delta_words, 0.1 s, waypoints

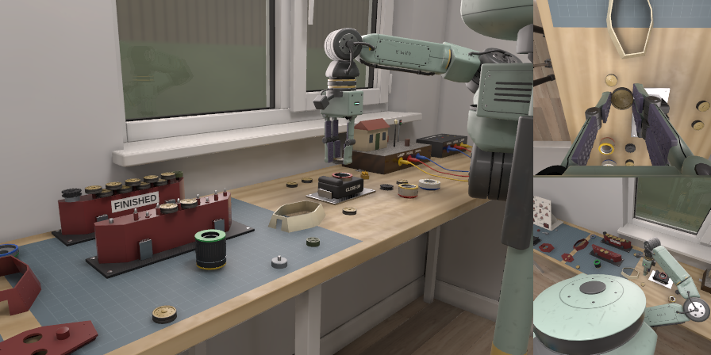R 170 197 1010, 1 100 0, -68 1 74, 31. Base. Camera 1113, 0 24 97, 100 0 0

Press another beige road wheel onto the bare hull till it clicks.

R left 69 up 1 near 37 tipaway 0 close 31 B500500500
